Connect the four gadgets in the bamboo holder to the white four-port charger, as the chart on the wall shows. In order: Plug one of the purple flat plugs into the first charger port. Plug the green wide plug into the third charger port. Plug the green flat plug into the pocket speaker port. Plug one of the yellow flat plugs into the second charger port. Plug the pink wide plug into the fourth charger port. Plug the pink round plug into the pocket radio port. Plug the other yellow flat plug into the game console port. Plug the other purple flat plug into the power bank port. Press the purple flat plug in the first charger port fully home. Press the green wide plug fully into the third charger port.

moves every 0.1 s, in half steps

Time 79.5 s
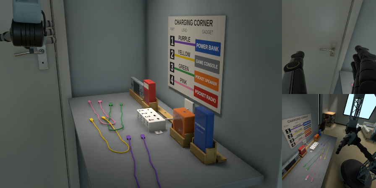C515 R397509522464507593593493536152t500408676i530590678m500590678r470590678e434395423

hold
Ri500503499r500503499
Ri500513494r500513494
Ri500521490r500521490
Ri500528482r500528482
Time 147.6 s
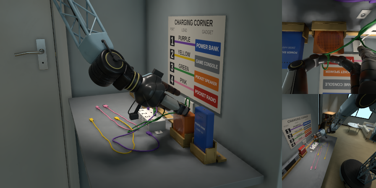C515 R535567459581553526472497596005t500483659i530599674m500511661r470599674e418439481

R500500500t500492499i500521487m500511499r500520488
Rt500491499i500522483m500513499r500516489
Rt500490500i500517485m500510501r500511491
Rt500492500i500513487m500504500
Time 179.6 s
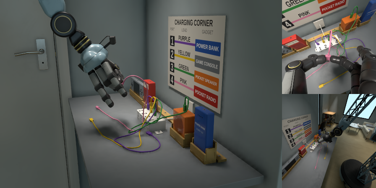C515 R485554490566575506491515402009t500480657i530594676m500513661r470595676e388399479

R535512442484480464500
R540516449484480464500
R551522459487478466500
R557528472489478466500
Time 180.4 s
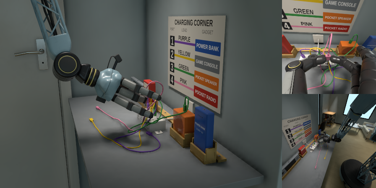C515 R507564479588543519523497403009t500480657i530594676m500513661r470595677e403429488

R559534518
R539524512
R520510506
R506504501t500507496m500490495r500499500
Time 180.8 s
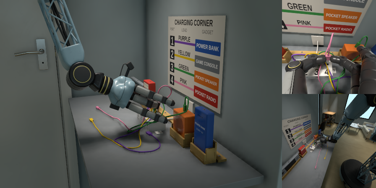C515 R516569482589541521524496403009t500480657i530594676m500513661r470595677e408437488

Rt500504499i500499501m500491496
Rm500492496
hold
Rt500505498r500501500
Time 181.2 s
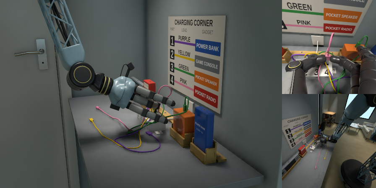C515 R516569482589541521524497403009t500480658i530594677m500512661r470594677e408437488

hold
R487506497498508498500
R470514494495514497500
R469522496496512499500i500501499m500491495
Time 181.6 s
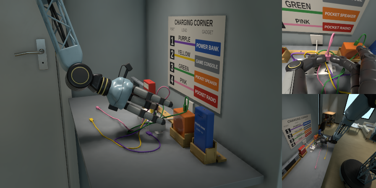C515 R514571482590541516520495402009t500480658i530593677m500512661r470595677e405438490

R485524497498508498500t500506497m500490494
R501524496m500490495
R504522501t500505498m500492496
R509512504
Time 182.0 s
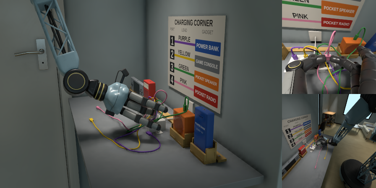C515 R512575481591540513516494402009t500480658i530594676m500512661r470595677e404443492

R515506503
R519502504
R522502506t500506498m500490495
R520502506t500507497m500489494
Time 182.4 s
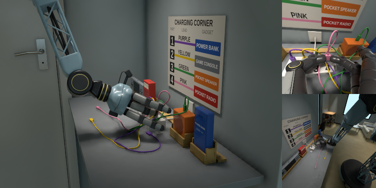C515 R516576482591540513516494402009t500480658i530594676m500512661r470595677e405444492

R515500505
R511498504t500505497m500491495
Rt500506497m500489494
R500498500t500507496m500488493
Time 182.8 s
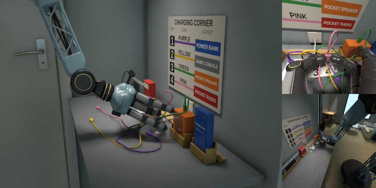C515 R518576483591540513517494402009t500480658i530594676m500513661r470595677e406444491

R491496498500500500500t500508496m500486492
Rm500485492
R496498499
Rt500506497i500499501m500489494r500499500
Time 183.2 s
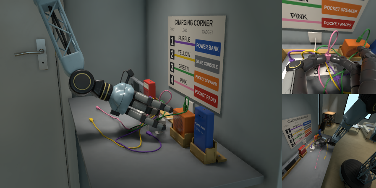C515 R516575483591540513517494402009t500480658i530594676m500512662r470595677e405444492

Rt500505497m500491495
hold
R500500500r500501500
Ri500501499
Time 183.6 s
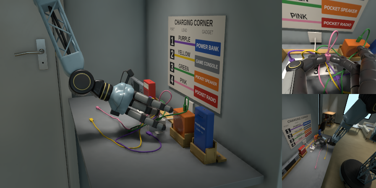C515 R516575483591540513517494402009t500480658i530594677m500512662r470594677e405444492

R500502500502498498500
R500506498505490493500
R499510496506486491500
R500508498505490493500t500506497
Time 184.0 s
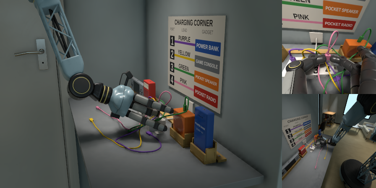C515 R516576482591537518521496402009t500480658i530595676m500512662r470595677e407447491

R500506500t500507497m500489494
R502504500
R502506500t500506497m500490494
R502506500m500489494
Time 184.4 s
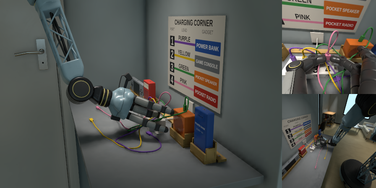C515 R516577482591535520523496403009t500480659i530595676m500512662r470595677e408448491

R500506500t500507496m500487493
R500508500t500508496m500486492
R500510500t500509495m500485491
Rt500510495m500484490
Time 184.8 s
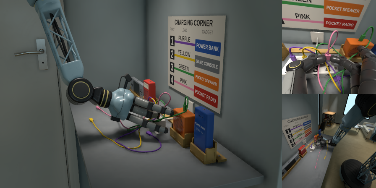C515 R516578483591535520523496403009t500480659i530595676m500512662r470595677e408449491

hold
hold
hold
Rt500515492i500502499m500477485r500502498
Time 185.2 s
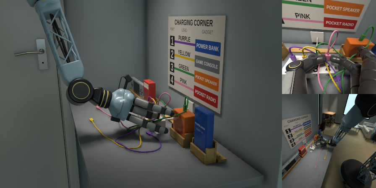C515 R516578483591535520523496403009t500480659i530595676m500512662r470595677e408449491

Rt500519488m500470478r500502499
R500504498t500520488i500501500m500469477r500501499
hold
Rt500520487i500499501r500499501
hold
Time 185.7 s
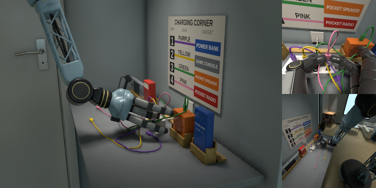C515 R516578483591535520523496403009t500481659i530596676m500512662r470596676e408449491

hold
R500508498
R500510498
R500512498
R500516498
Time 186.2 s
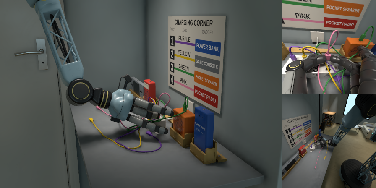C515 R516578483592535521523497403009t500481659i530595676m500513662r470596676e408450491

R500518498
R500518498
hold
R500512500
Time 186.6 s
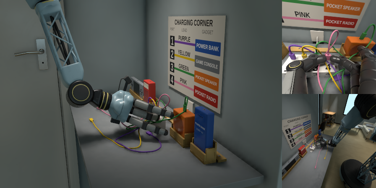C515 R516579482592535521523497403009t500481659i530595676m500513662r470596676e408451491

hold
hold
hold
hold
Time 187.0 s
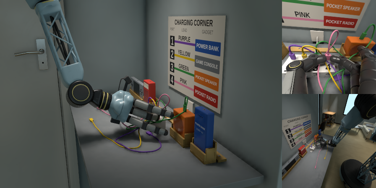C515 R516579482592535521523497403009t500481659i530595676m500513662r470596676e408451491

hold
R500504500t500519488i500501499m500471478r500502499
R500500500t500514492i500512493m500480487r500513493
Rt500504498i500521487m500498496r500517490
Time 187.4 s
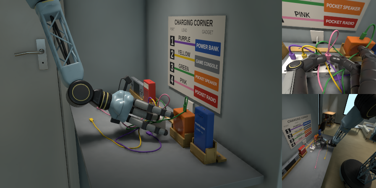C515 R516579483591535520523497403009t500481659i530597675m500513662r470598675e408451491

Rt500496499i500522486m500508498r500523485
Rt500492500i500516489m500513498r500519486
Rt500490500i500511492m500514499r500513489
Rt500491500i500507495m500507500
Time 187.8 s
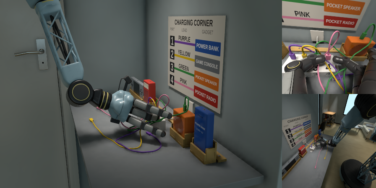C515 R516580482591535520523496403023t500477658i530620661m500523660r470622659e408451491

Rt500492500i500505496
Rr500502499
R500498500m500499501
R489496498i500503497
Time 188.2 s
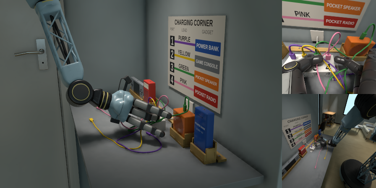C515 R516579482591535520523496403030t500471657i530622660m500525660r470626656e408450491

R472492493t500498502
R449486488t500499502
R431474484t500501502
R419458482t500504500
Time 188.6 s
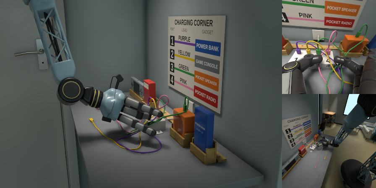C515 R507577481591535520523496403031t500469659i530622659m500524660r470624657e404446493

R414444479
R414438481
R421442482
R438454486
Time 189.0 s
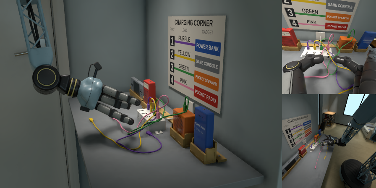C515 R490565477591536520523496403028t500473658i530623659m500524660r470624657e394434495

R455468489
R476484495
R491494498
hold
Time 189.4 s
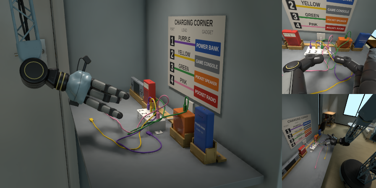C515 R484561475591535520523496403028t500473658i530623659m500524660r470624657e391430495

hold
hold
R493500516505504505500t500501500i500502498m500498500
R488500529512508510500m500499500
R486496533520514516500t500504498i500501499m500493497r500499501
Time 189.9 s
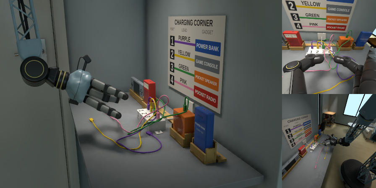C515 R483561478591537519521501402027t500473658i530622659m500523660r470624657e390427495

R489498527525518521500t500501500i500503497m500498500r500500499
R491496524528520525500t500501499i500503497m500498499
R490498522528520525500t500506498i500501499m500492497r500499501
R490496522528520525500t500501500i500503497m500501501r500503497
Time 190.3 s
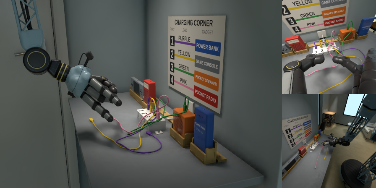C515 R481561483587548515506520402020t500475657i530621660m500519659r470620661e393416488

R492498522528520525500t500501500m500498500
R492498522526522525500t500499501i500505496m500505502r500505496
R492498520526522525500
R492496522525522523500
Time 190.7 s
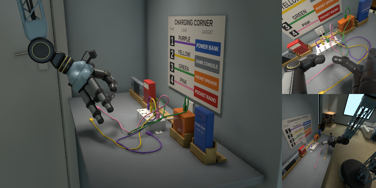C515 R479560488580559512487538408020t500477658i530623659m500520659r470623658e397407480

R492496522525522523500
R492498522526522525500
R492498520526522525500
R492498520525522523500
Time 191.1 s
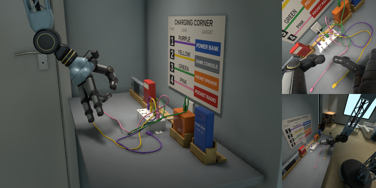C515 R477560492572569512466549420021t500477658i530625657m500521660r470625656e401401473

R492498522525524523500
R490498522524524526500
R492496522524524526500
R492496522523524524500
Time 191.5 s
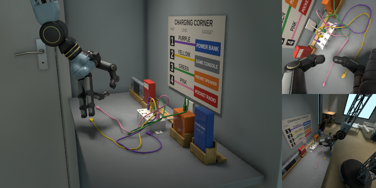C515 R475560497562578513445554437021t500477658i530625657m500521660r470625656e404396466

R492498522523524524500
R492498522523526524500
R492498522523526524500
R490498522521526524500
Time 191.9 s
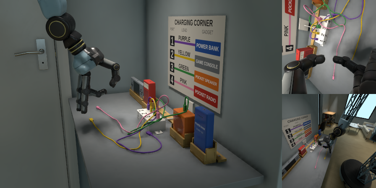C515 R473560501551584515426553457021t500477658i530625657m500521660r470625656e408394460

R490498522521524524500
R492498522521526524500
R492498520521526524500
R492498522521526524500
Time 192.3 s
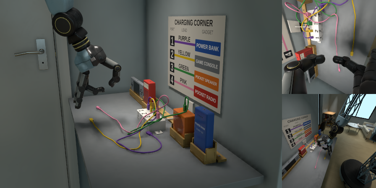C515 R471559506540589520412544480021t500477658i530625657m500521660r470625656e411393456

R491498524521526524500
R492498522521528524500
R492498522519528523500
R490498522519528523500
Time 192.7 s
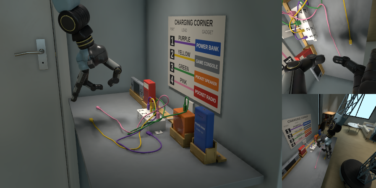C515 R470559510530592526405530503021t500477658i530625657m500521660r470625656e413393454

R489498525519528523500
R493498524519530523500
R493500524519530523500e504506501
R489500525517530523500e506506501
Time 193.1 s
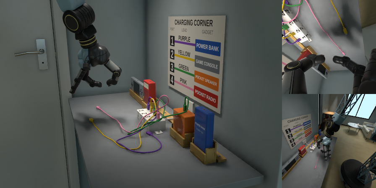C515 R467559516522592532404513526021t500477658i530625657m500521660r470625656e413394454

R490500522517530523500e508506498
R491498524515530523500e505506503
R491500524515530523500e503508505
R489500525515530523500e501508506
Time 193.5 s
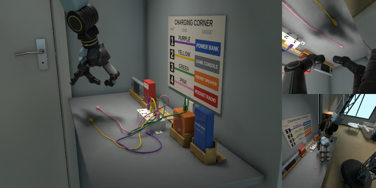C515 R465559521514591538412494546021t500477658i530625657m500521660r470625656e414395455

R488500523515530521500e503508505
R491498524513532522500e503508505
R491498526511532524500
R491498526511532524500
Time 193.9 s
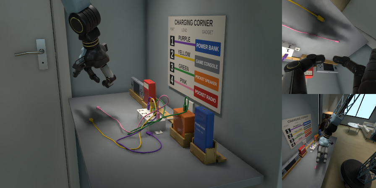C515 R463559526509590544426476563021t500477658i530625657m500521660r470625656e414397457

R491500524511530524500
R488500523509530525500
R490502522509532525500
R489502525507532525500
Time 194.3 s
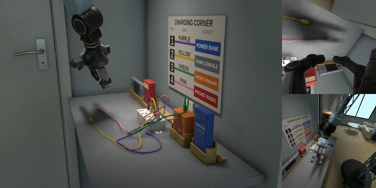C515 R461559531504588548447461575021t500477658i530625657m500521660r470625656e414399459

R491504524507532525500
R491506524508530527500
R490508522506530527500
R492512520504530528500
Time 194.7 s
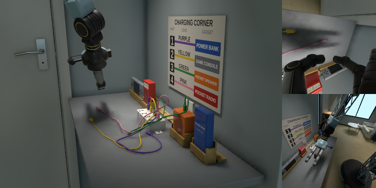C515 R459560536498586552473450582021t500477658i530625657m500521660r470625656e415402461

R492512520503530526500
R491516518503530526500
R493516518502530528500
R493520514502530528500
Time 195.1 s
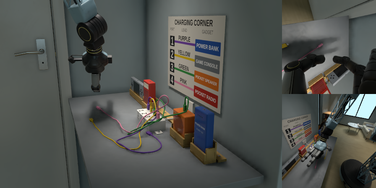C515 R457563540493584554501446584021t500477658i530625657m500521660r470625656e416406464

R497520513502530528500
R496522509500530529500
R498522509498530529500
R498522509498530529500
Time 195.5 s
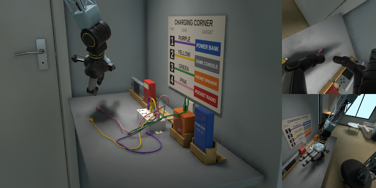C515 R456568542488583555530450581021t500477658i530625657m500521660r470625656e418411467

R497524505498530529500
R500524502498528529500
R500524502497528527500
R500524502497528527500
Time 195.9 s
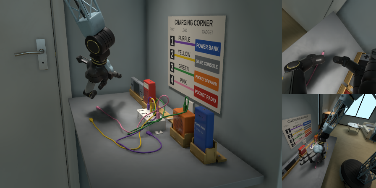C515 R456573543483581556555460574021t500477658i530625657m500521660r470625656e420417468

R500524502498528529500
R502524500496528529500
R502526498496528529500
R500526500496528529500
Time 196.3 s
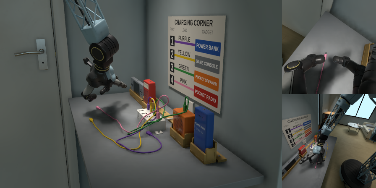C515 R456577543478579558575476562021t500477658i530625657m500521660r470625656e423423470

R500528500496528529500
R502532500495522526500
R500534500496514519500
R500524498498508511500
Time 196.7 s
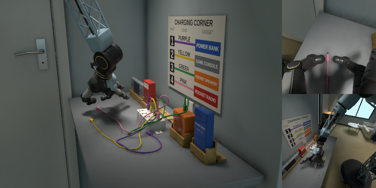C515 R456584543473576559587492550021t500477658i530625657m500521660r470625656e426431471

hold
hold
hold
hold
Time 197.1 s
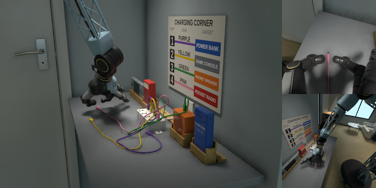C515 R456585543473576559587494548021t500477658i530625657m500521660r470625656e426432470

R502508498
R504514497500498498500
R505520495
R505520497
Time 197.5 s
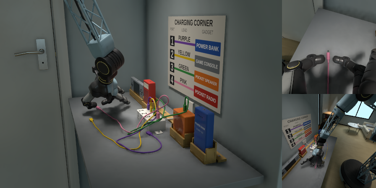C515 R457588543473576559587493549021t500477658i530625657m500521660r470625656e427434471

R504520497
R502520500
R500516500
R500512498r500499501
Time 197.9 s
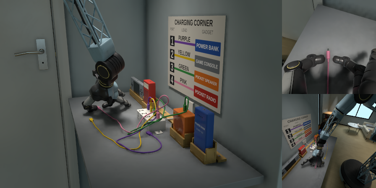C515 R457591543474576559587492549021t500477658i530625657m500521660r470627655e428437471

R500508498498500502500
R500508498t500503500m500499500
Rt500505501m500496501
Rt500504501
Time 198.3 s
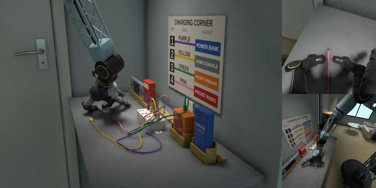C515 R457591543474577559587492549017t500479657i530625657m500519660r470627654e428437471

Rt500504501m500495500
Rt500503501m500495500
Rm500494500
Rt500503501m500495500
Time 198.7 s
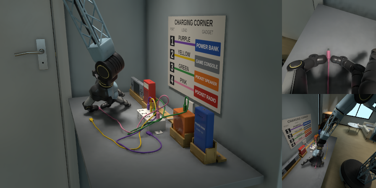C515 R457591542474577559587492549008t500482658i530625657m500513660r470627654e428437471

Rt500503500m500495499
Rt500504500m500494499
Rt500499500m500499499
Rt500501499i500497503m500496498r500495505
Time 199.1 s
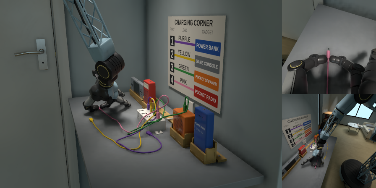C515 R457591542474577559587492549005t500483658i530625657m500511660r470627655e428437471

Rt500502498i500493506m500495497r500493506
Rt500503499i500493506r500493507
Ri500492506r500492507
Ri500492506
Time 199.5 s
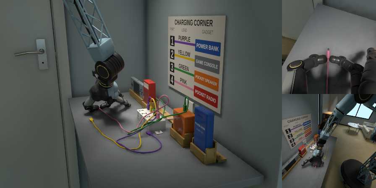C515 R457591543474577559587491549005t500483658i530616664m500511660r470626656e428437471

Ri500492506
Ri500492505
Ri500493505
R498504498t500507497i500497502m500490495
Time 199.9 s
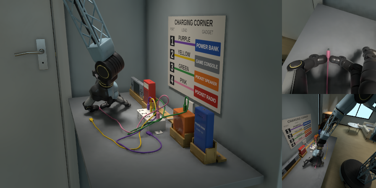C515 R457591543474577559587491549005t500483658i530608670m500511660r470626656e428437471

R498498498t500507496i500498501m500489494
R498490498t500508496i500502498m500488493
R498484498t500509495i500502498m500487492r500493506
R498480500m500486492r500493506
